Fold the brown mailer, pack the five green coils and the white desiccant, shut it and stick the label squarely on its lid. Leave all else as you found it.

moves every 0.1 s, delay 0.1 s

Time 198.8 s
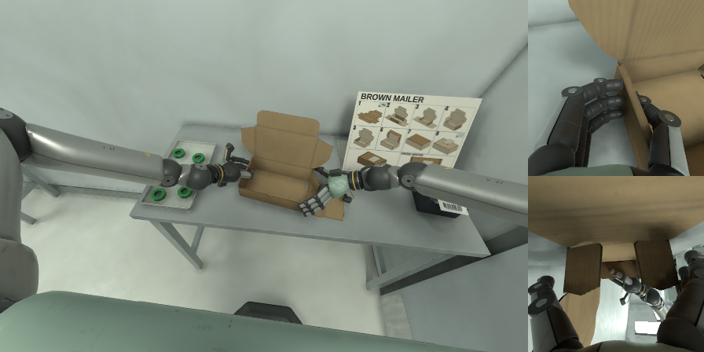C551 R535642352418553522474500404126t500406633i523591636m500590636r477591636e630566277 L484643376552556564580493441005t500526645i523500637m500504635r477507634e390552311

Rt500513509i500490507m500493505r500490507
Rt500511508i500490507m500500499r500500499
Rt500511506i500489506m500501498r500501498
Rt500501500i500488504
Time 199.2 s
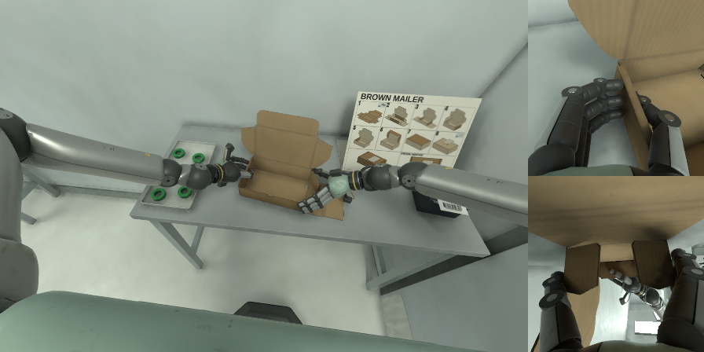C551 R535642352418553522474500404126t500416641i523582643m500589637r477589637e630566277 L484643376552556564580494441005t500526645i523500637m500504635r477507634e390552312

Rt500508504i500496502m500491506r500490506
Rt500515506i500492503m500485508r500484509
Rt500524509i500488505r500482510
R499500500r500484508
Rt500518506i500488504r500490504 Lr500502499
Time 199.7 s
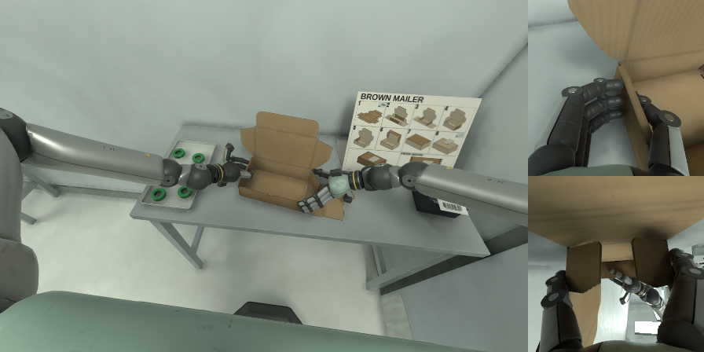C551 R536642352418553522474499403126t500425644i523578644m500582641r477580642e630566277 L484643376552556564580494441005t500526645i523500637m500504635r477507634e390552312

Ri500487504r500491503 Lr500503498
Ri500486505m500492504 Lr500504497
Rt500514504r500491504
Ri500486505r500490504 Lr500505497
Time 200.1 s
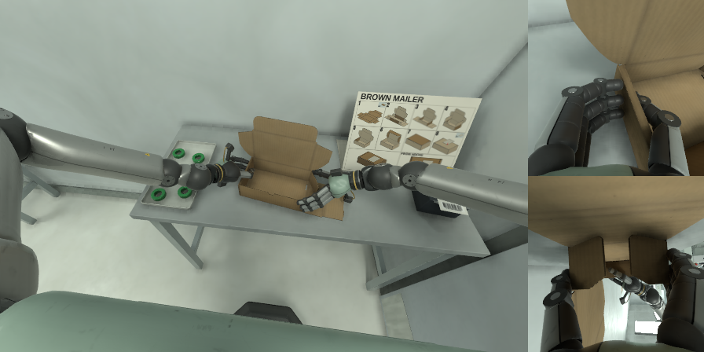C551 R536642352418553522474499403126t500427645i523577644m500581642r477579643e630566277 L484643376552556564580494441005t500526645i523500637m500504635r477507634e390552312

hold
Rt500515505i500484506m500491504r500489505
hold
hold
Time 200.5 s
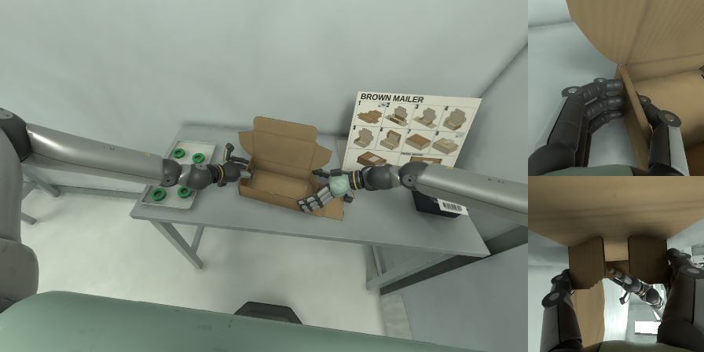C551 R536642352418553522474499403126t500427645i523577645m500581642r477579643e630566277 L484643376552556564580494441005t500526645i523500637m500504635r477507634e390552312

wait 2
L500504498
L500505498
L500506498
Ri500483505m500493503 L500508498501501500500r500504498
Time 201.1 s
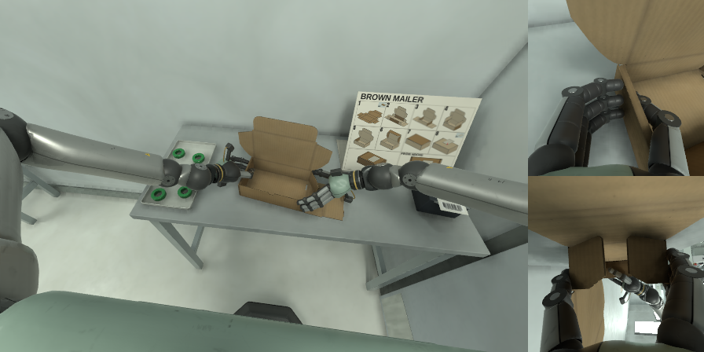C551 R536642352418553521474499403126t500427645i523576645m500580643r477579643e630566277 L484643376552556564580494441005t500526645i523500637m500504635r477508633e390552312

L500509498t500495499
L499510498
L499511498501501500500e506506505
L499512498e507504505
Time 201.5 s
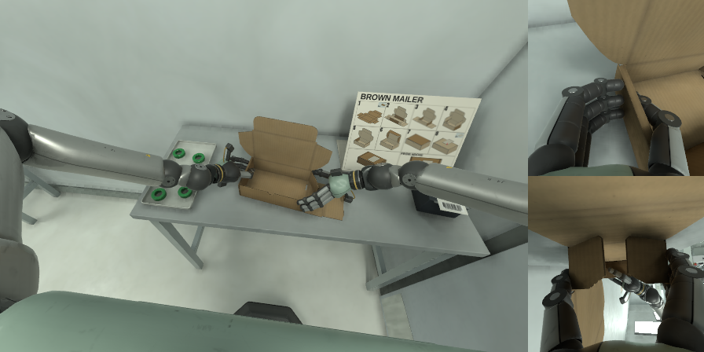C551 R536642352418553521474499403126t500427645i523576645m500580643r477579643e630566277 L483643377552556565580493441005t500527645i523501636m500504635r477508633e390552313

L499513498e507505505
L499514498502501500500e507508505
hold
hold
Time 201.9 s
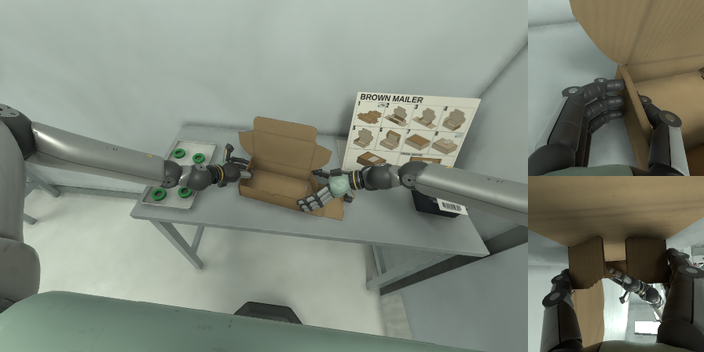C551 R536642353418553521474499403126t500427645i523576645m500580643r477579643e630566278 L484644377552555565581493442005t500527645i523501636m500504635r477507633e392551314

Ri500482506m500494503r500490504
hold
Lt500496499i500502499m500503498r500503498
L498513498t500499500i500501500m500501500r500501500
L497513498t500501500i500499500m500499500r500499500
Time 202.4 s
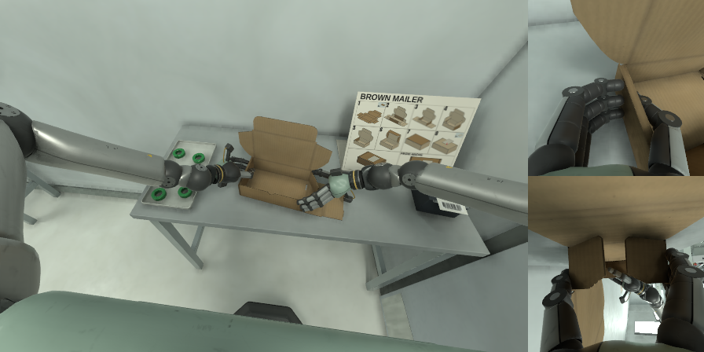C551 R536642353418553521474499403126t500427645i523576645m500580643r477579643e630566278 L483644377552555565581492442005t500527645i523501636m500504635r477507633e391551314

L496513499
Li500499500m500499500r500499500
Rt500515505i500481506 L495512499t500501500i500499500m500499500r500499500
L495513499t500502500i500497501m500497501r500497501
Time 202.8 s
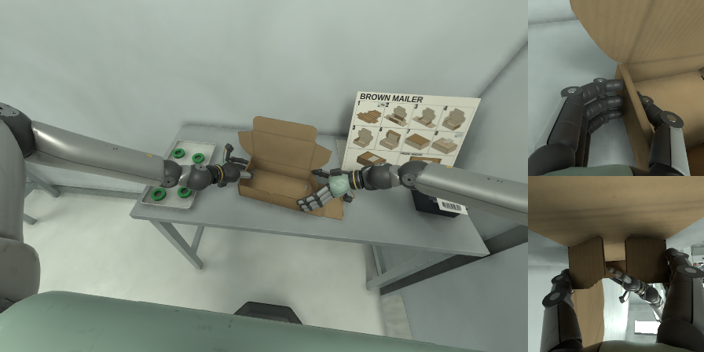C551 R536642352418553521474499403126t500427645i523576646m500580643r477579643e630566278 L483644377553556564581492441009t500530645i523500636m500503635r477506634e391551314

hold
Ri500480506m500495502 L495513499504501501500
Li500499500e504510503
hold
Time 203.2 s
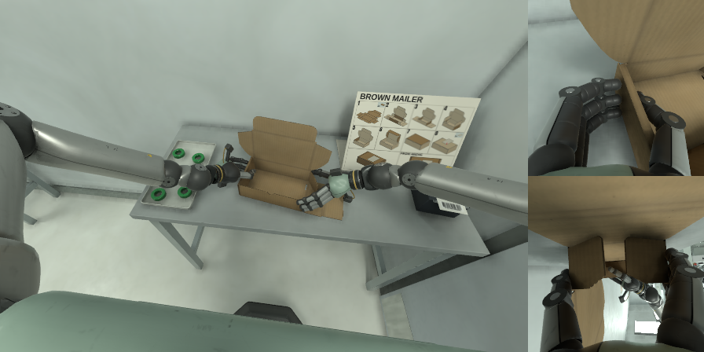C551 R536642352418553521474499403126t500426645i523576646m500580643r477579643e630566278 L483644377552556564581492441015t500533645i523497637m500500636r477503635e392551314

L495513499t500498500
hold
Lt500497500
L495514498
Lt500496500
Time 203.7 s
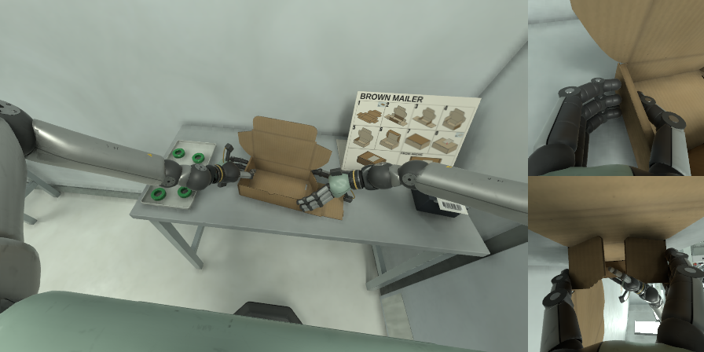C551 R536641352418553521474499403126t500426645i523576646m500580643r477579643e630566278 L483644377552556564581492442015t500533645i523497637m500500636r477503635e392550314

hold
L494513499t500496500
Ri500479506m500496502 L494512499504500501500t500496500
L494510499504499501500
L494509499504498501500e498513498
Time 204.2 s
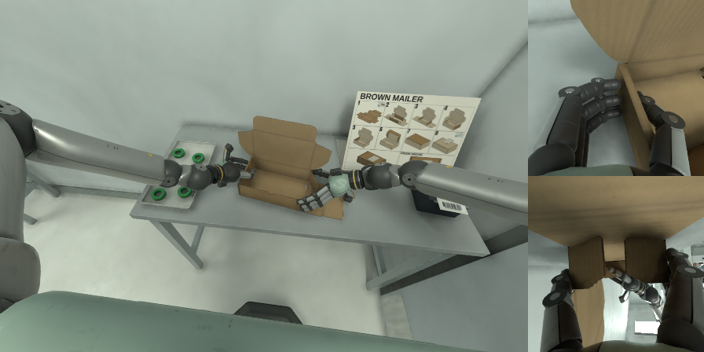C551 R535641352418553521474499403126t500426645i523576646m500581643r477579643e630566278 L483644377551556565581492442014t500532645i523497637m500500636r477503635e392550314

L494507499503498501500e496514497
L494506499503498501500t500496500
L495504500503498501500
hold
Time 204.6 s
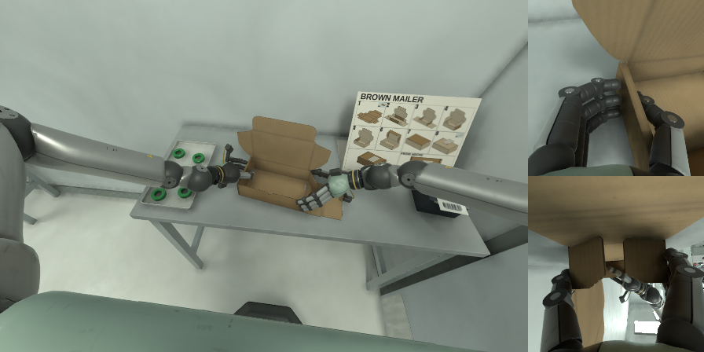C551 R535642352418553521475499403126t500427645i523575646m500581643r477579644e630566277 L482644376548556567584493446013t500531645i523497637m500500636r477503635e391552312

hold
L497504499502500500500t500497499
Rt500514504i500479506m500497501
Lt500492499
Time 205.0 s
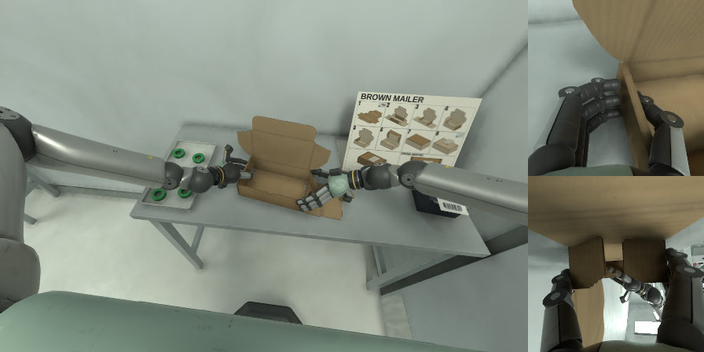C551 R535642352418553521475499403126t500426645i523575646m500580643r477579644e630566277 L482644376548556568584494446012t500530645i523497637m500500636r477503635e391553312

Lt500487499
Lt500482498
R501501500501502500500 Lt500480496
Lt500481495
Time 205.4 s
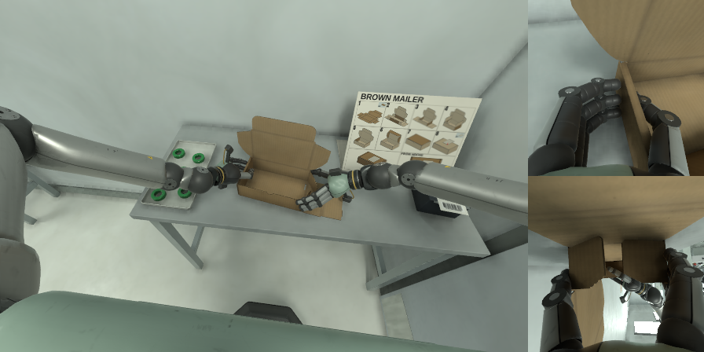C551 R535642352418553521475499403126t500426645i523574646m500580643r477579644e630566277 L483644376548556568584493446005t500523645i523497637m500500636r477503635e391553313

Lt500485495
Rt500516505i500477506m500496502r500488505 Lt500488495
Lt500492495r500502499
Lt500495494
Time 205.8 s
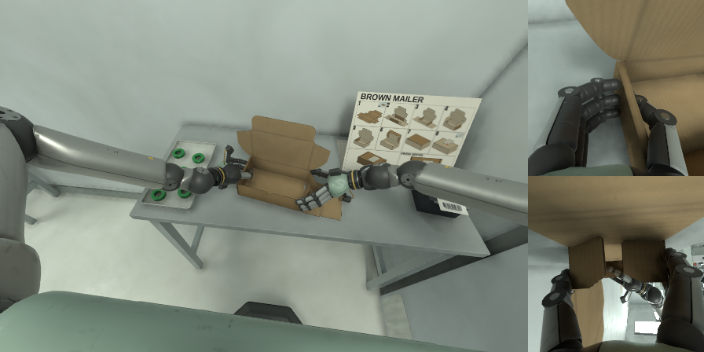C551 R535642352418553521475499403126t500426645i523574647m500580643r477579644e630566277 L483644376548556568584494446004t500521645i523497637m500499636r477502635e391553313

Lt500498494
Lt500499496
hold
Rt500517505i500479505 Lt500500504
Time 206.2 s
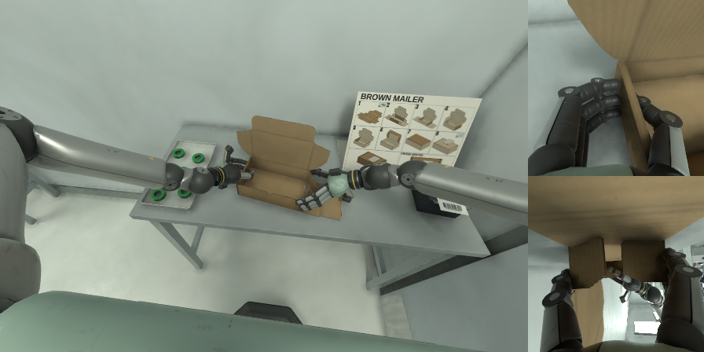C551 R535642352418553521475499403126t500426645i523573647m500580643r477579644e630566277 L483645376548556568584494446007t500525642i523497637m500500636r477503634e391553312

Lt500498506
L497504499t500493505
L497505500t500492504
R501502500i500482505 L496507500t500491501
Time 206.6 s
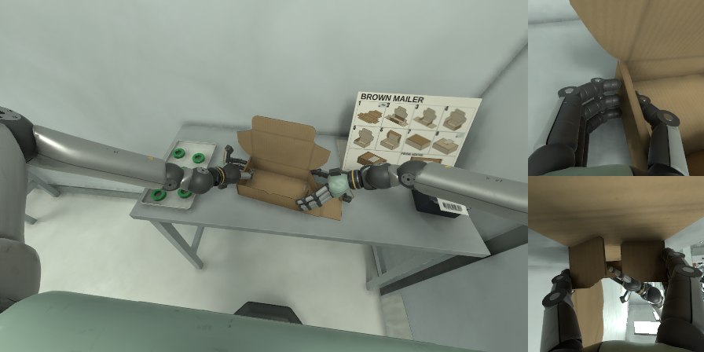C551 R535642352418553521475499403126t500427645i523571647m500580643r477579644e630566277 L483645376547556568584494446008t500525648i523497637m500500636r477503634e391553313

Ri500485505r500487505 L495508500502500500500t500492498
Ri500488503m500495502r500486505 L495509500t500496495
L495510501t500506495
L495511500t500509495
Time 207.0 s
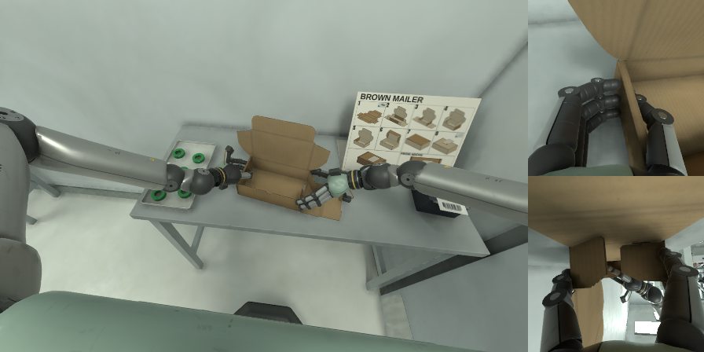C551 R535642352418553521474499403126t500427646i523568649m500580643r477579644e629566278 L483645376547555569585494447005t500523647i523497637m500500636r477503635e391554313

L495511499502501499500t500509495
L496512499t500505495
L496512499t500499497
Lt500495499
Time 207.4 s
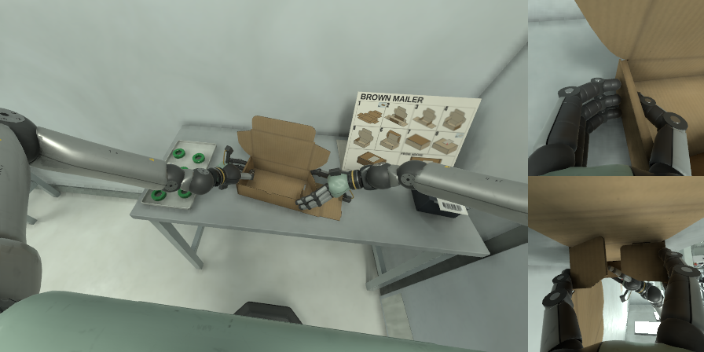C551 R535642352418553521474499403126t500427646i523569648m500580643r477579644e630566278 L482646377547555568585492447014t500532641i523497637m500500636r477504634e391554313

hold
Lt500496500
L496511499
hold
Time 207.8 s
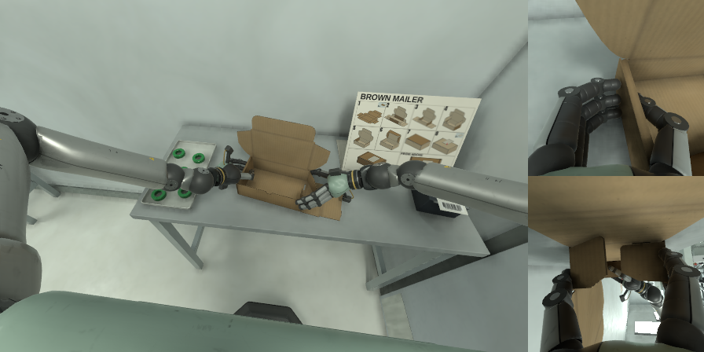C551 R535642353418553521474499403126t500427646i523569648m500580643r477579644e630566278 L482646377547556568585492447012t500529641i523497637m500500636r477504634e391554313

Lt500499501
Lt500487503
hold
hold
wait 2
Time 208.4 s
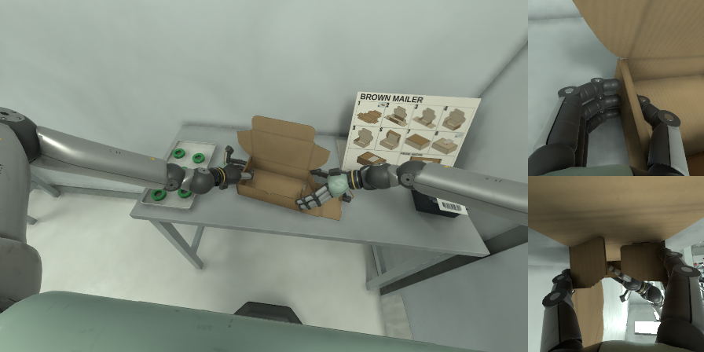C551 R535642353418553521474499403126t500427646i523569648m500580643r477579644e629566278 L483646377547556568585493447006t500523645i523497637m500500636r477502635e391554314

Ri500489503r500485505
hold
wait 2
L494513500504502499500t500496499
Le503511502
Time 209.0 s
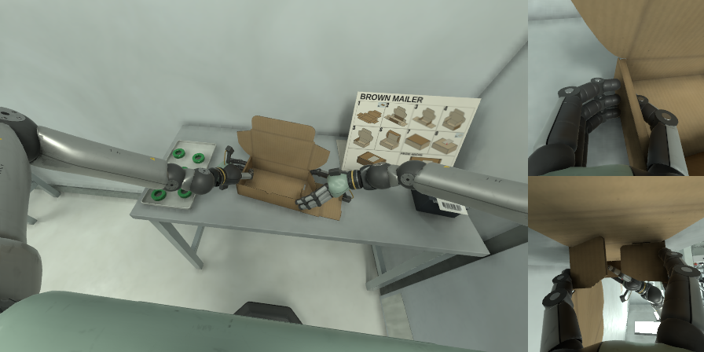C551 R535642353418553521474499403126t500427646i523569648m500580643r477579644e629566278 L483646377547556568585493447005t500522645i523497637m500499636r477502635e391554314

L494514501
hold
hold
Lt500499500i500493504m500493504r500495504
Lr500493504
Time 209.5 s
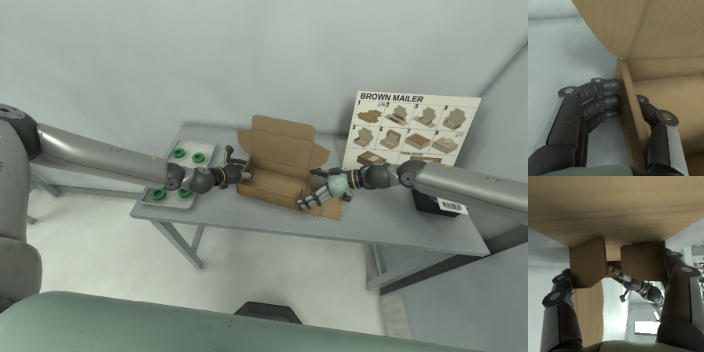C551 R535641353418553521474499403126t500427646i523569648m500580643r477579644e629566278 L483645377547556568585492447006t500523645i523497637m500499636r477502635e392553314

Rr500484505
L493513500505501500500i500494502m500493504r500493504
Li500495501r500493503
Lt500498500i500495501r500495503
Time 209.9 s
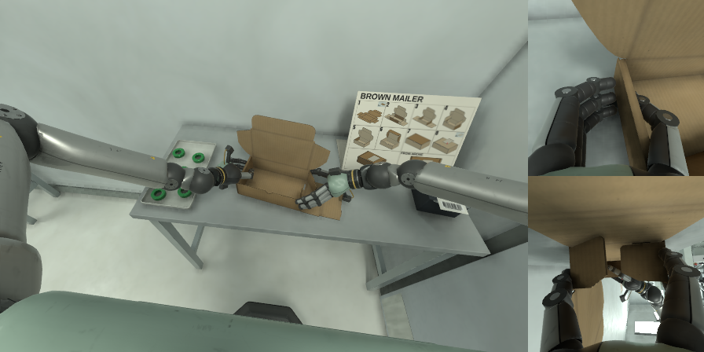C551 R535641353418553521474499403126t500427646i523569648m500580643r477579644e629566278 L483645377547556568585493448017t500525646i523488641m500490642r477493641e392553314

Li500496501r500496503
Lr500498502
hold
hold
L495510500504502500500
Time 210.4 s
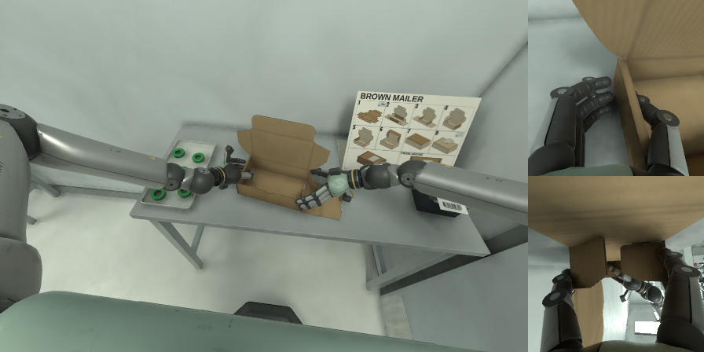C551 R535641353418553522474499403126t500427646i523569648m500580643r477579644e629566278 L483645377547556568585493448019t500525646i523484642m500489643r477489643e392553314

L496506500t500499500
Ri500490503r500483506 L497503500503503500500
L498499500
L499497501503501500500e495507496
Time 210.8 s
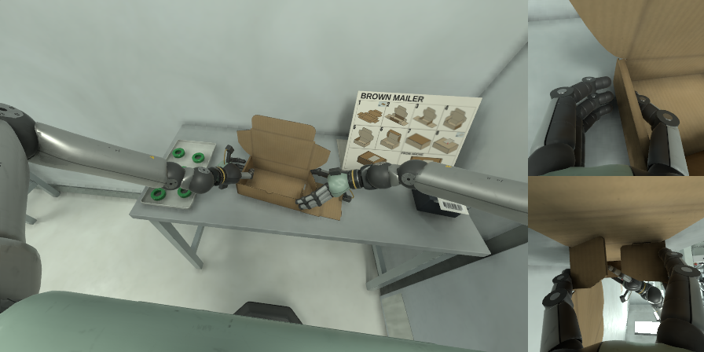C551 R535641352418553521474499403126t500428646i523569648m500581643r477579643e630566277 L483644376548557567584494446020t500526646i523484642m500489643r477489643e392552313

L500494502502500500500e495506496
L500493502501499501500e499503500
L501492503502497501500e503498502
L502495504502496501500e506499504
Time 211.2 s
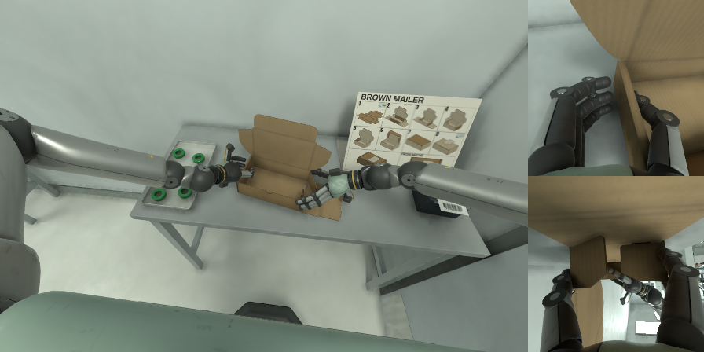C551 R535641352418553522473499404126t500428646i523569648m500581643r477579643e630566276 L483642377546556569585496447020t500526646i523484642m500488643r477489643e391552312

L503495506502495501500e508502506
L503498505502494501500e510504507
Rr500481506 L503499505502495502500
L501501503502497501500
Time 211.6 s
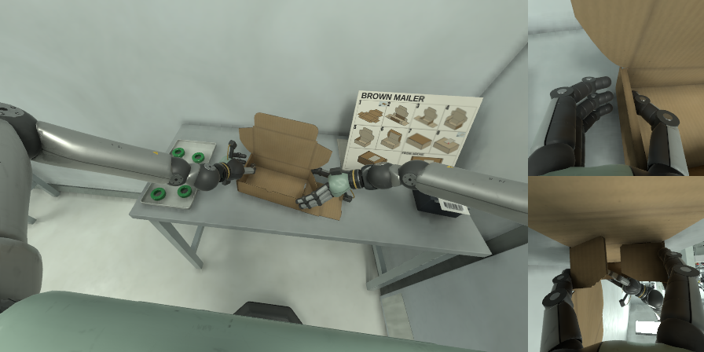C551 R535641352418553522473499404126t500428646i523568649m500580643r477579644e630566276 L484641379539555574589498454019t500526646i523484642m500488643r477489643e394553315

L500503500
L499503499
L499503499
Ri500492502 L499503499
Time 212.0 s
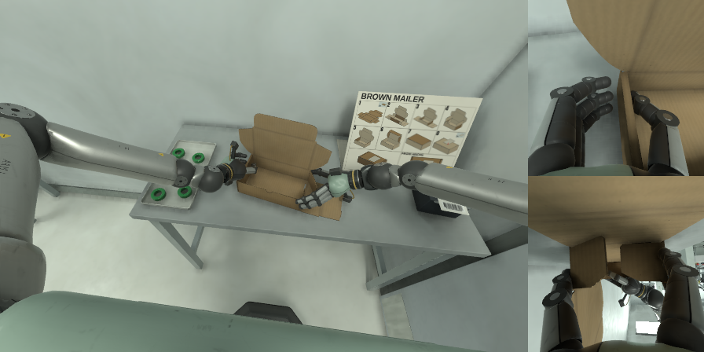C551 R535641352418553522473499404126t500427646i523568649m500580643r477579644e630566276 L484642380538554575590500456019t500526646i523484642m500488643r477489643e395554315

R501502498 L500503499501500500500
L500503499
L499503499
L499503499
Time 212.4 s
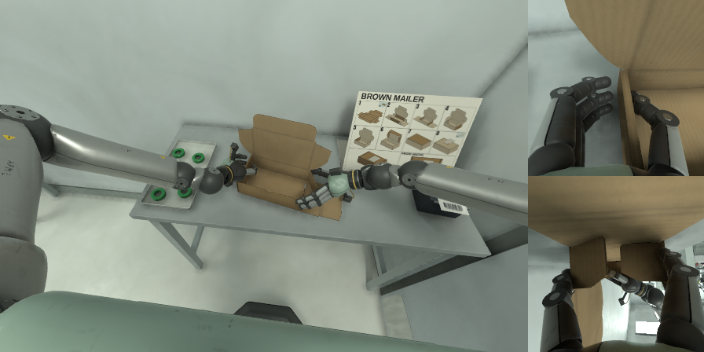C551 R535641352418553522473499404126t500427646i523568649m500580643r477579644e630566276 L484643380538554576590500456019t500526646i523484642m500488643r477489643e396555315

L499504499
hold
L499502499501500500500
hold
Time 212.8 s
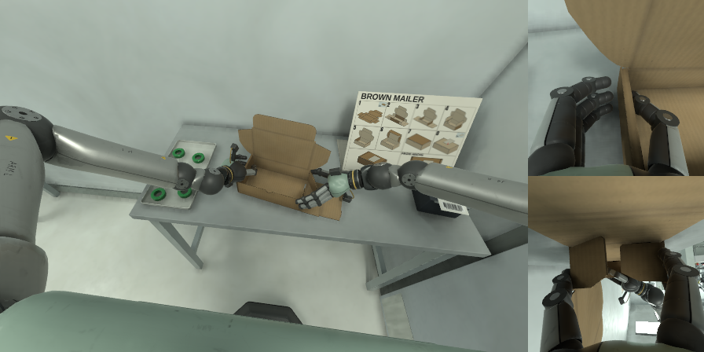C551 R535641352418553522473499404126t500427646i523568649m500580643r477579644e630566277 L484644380537554575590500456019t500526646i523484642m500488643r477489643e396555315

Ri500493502r500480507
L499502500
L499503500502500499500
L499503499503500499500
L498504499504500499500
